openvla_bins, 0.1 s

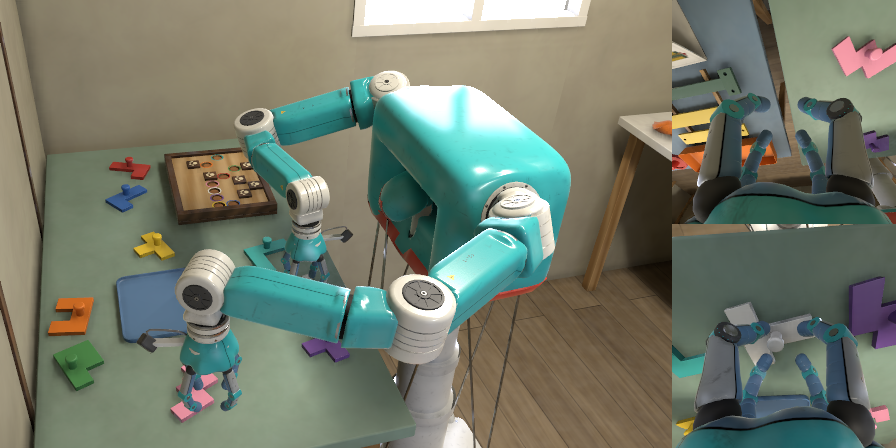R -68 122 1513, -5 84 55, -50 45 -74, 44, tips 0 -29 123, 28 0 123, 0 29 123, -29 0 123. L -189 258 1070, -6 84 54, -78 -38 50, 45, tips 0 29 123, 29 0 123, 0 -29 123, -29 0 123. Base. Camera 993, 6 -83 -55

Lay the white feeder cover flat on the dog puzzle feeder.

126 128 130 128 128 128 71 128 128 128 128 128 128 128 128 128 128 128 128 128 128 128 128 128 128 90 128 128 128 128 128 128 128 128 128 128 128 128 128 128 128
